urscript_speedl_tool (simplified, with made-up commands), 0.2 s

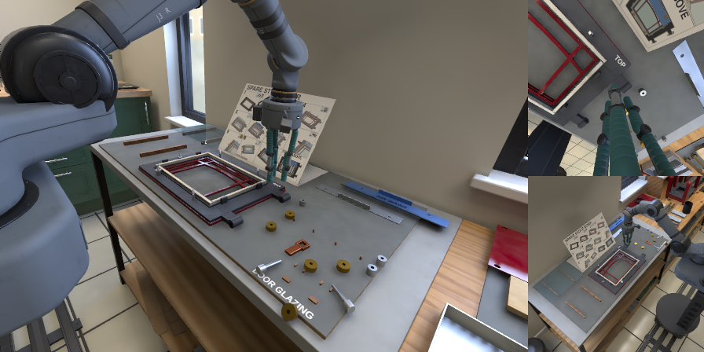R 53 295 640, 0 100 0, 70 0 71, 30. Base. Camera 385, 3 43 90, 100 -7 0

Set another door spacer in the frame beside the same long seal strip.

speedl(in_tool([-0.199, 0.121, 0.010, 0.00, 0.00, 0.00]), a=5)
rq_move(195)
set_base([0.000, 0.000, 0.00])
